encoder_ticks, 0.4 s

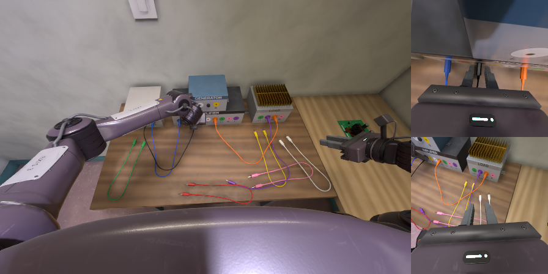R joints 34 120 -79 120 1 18 77, 386 -453 986, 64 30 -70, 43 -91 0, 24. L joints 63 16 -85 71 -53 -44 127, 605 24 837, 48 0 -88, 1 -100 0, 24. Torso joints 780. Base. Camera 124 -7 1476, 52 -3 -85, -6 -100 0
2436,3417,1149,3411,2058,2248,2929,24,2761,2229,1081,2851,1447,1548,3494,24,780,0,0,2048

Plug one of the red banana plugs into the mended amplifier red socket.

2423,3409,1158,3464,2048,2212,2896,24,2763,2277,1127,2960,1353,1514,3557,24,780,0,0,2048
